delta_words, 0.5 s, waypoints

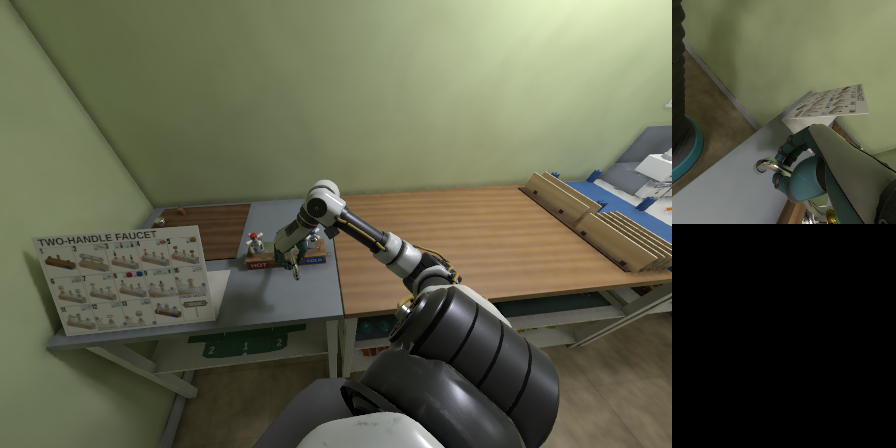R -122 516 403, -1 100 0, -92 -1 -38, 10, tips 15 35 124, 24 60 125, 7 59 126, -10 43 56, -22 42 51. Base. Head -48 42. Camera 689, 0 67 74, 100 0 0

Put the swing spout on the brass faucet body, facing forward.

R left 18 near 7 cw 6 close 10t502512496i499495498m499492497r500500500l500500500 B501500500 E501500
